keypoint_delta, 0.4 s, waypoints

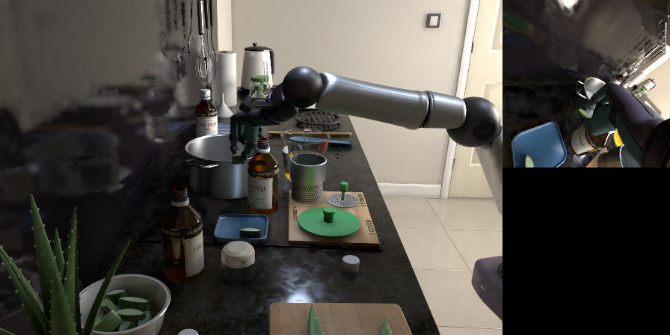R -28 360 995, -21 97 14, -61 -24 76, 2, tips 15 34 124, 16 57 126, 6 44 69, -10 41 61, -21 40 55. Base. Camera 520, 0 37 93, 100 0 0

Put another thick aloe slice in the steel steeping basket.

R568438542459490480460490468t500504499i500496499m500500500r500500500l500500500
